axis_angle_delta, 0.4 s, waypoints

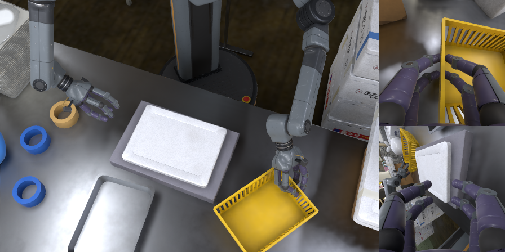R 336 -557 168, 55 57 -62, -43 -44 -79, 44, tips 22 -31 176, 22 32 176, -22 32 175, -22 -31 176. L 865 -31 61, 67 -1 -74, 19 -97 18, 3, tips 22 15 175, 22 -7 175, -22 -13 175, -22 9 175. Camera 1166 -525 1457, -44 15 -88, 39 92 -4

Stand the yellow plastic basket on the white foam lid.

right position: 0.0 0.0 0.0; gripper: 4.4; thumb: 0.0 0.0 0.0; index: 0.0 -0.1 -0.1; middle: 0.0 0.0 0.0; ring: 0.0 0.0 0.0
left position: 0.0 -0.1 6.6; rotation: -0.79 0.03 -0.62 0.9; gripper: 0.0; thumb: 0.0 -2.3 -1.2; index: 0.0 3.4 -2.1; middle: 0.0 3.3 -1.8; ring: 0.0 -3.4 -2.1
